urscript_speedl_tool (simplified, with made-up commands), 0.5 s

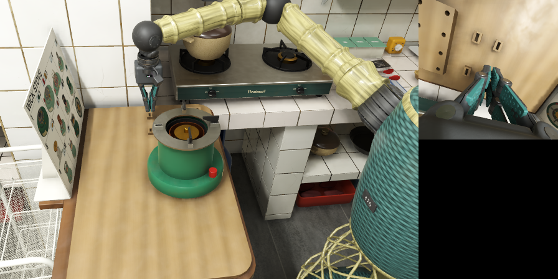R -151 716 1050, -1 100 0, -97 -1 -23, 4. Camera 800, 4 63 78, 100 -6 0

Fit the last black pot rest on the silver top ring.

speedl(in_tool([0.175, -0.004, -0.179, -0.01, 0.00, -1.18]), a=5)
rq_move(255)
